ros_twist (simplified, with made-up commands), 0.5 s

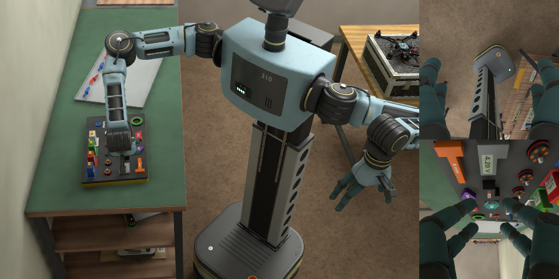R 396 -313 961, -40 -48 -78, 75 -66 2, 30, tips 18 -23 131, 19 23 131, -19 23 131, -19 -23 131. L 236 423 1172, 0 0 -100, 80 -60 0, 112, tips 19 66 131, 19 -66 131, -19 -66 131, -19 66 131. Base. Camera 1036 578 2046, -56 -45 -70, -65 76 3

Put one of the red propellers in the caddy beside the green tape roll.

right_twist: {linear: {x: -0.001, y: -0.001, z: 0.001}, angular: {x: 0.00, y: 0.00, z: 0.00}}
right_gripper: {position: 0.029}
right_thumb: {thumb_x: 0.000, thumb_y: 0.000, thumb_z: 0.000}
right_index: {index_x: 0.000, index_y: 0.000, index_z: 0.000}
right_middle: {middle_x: 0.000, middle_y: 0.000, middle_z: 0.000}
right_ring: {ring_x: 0.000, ring_y: 0.000, ring_z: 0.000}
left_twist: {linear: {x: -0.002, y: -0.002, z: 0.001}, angular: {x: 0.00, y: 0.00, z: 0.00}}
left_gripper: {position: 0.112}
left_thumb: {thumb_x: 0.000, thumb_y: 0.000, thumb_z: 0.000}
left_index: {index_x: 0.000, index_y: 0.000, index_z: 0.000}
left_middle: {middle_x: 0.000, middle_y: 0.000, middle_z: 0.000}
left_ring: {ring_x: 0.000, ring_y: 0.000, ring_z: 0.000}
cmd_vel: {linear: {x: -0.115, y: -0.111}, angular: {z: 0.000}}
